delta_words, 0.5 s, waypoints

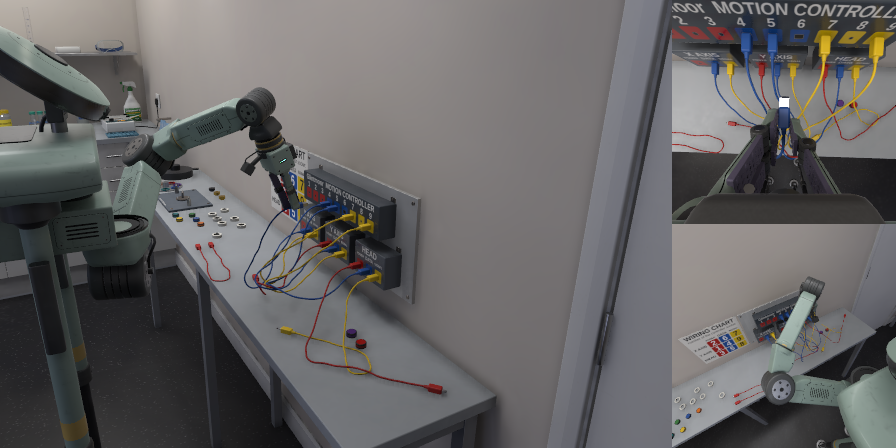R -104 394 1255, 29 94 18, 51 1 -86, 14. Base. Camera 678, 0 34 94, 100 -1 0

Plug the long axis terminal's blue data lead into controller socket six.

R right 72 down 29 away 19 tipnear 2 cw 2 tipleft 4 close 14 B500500500
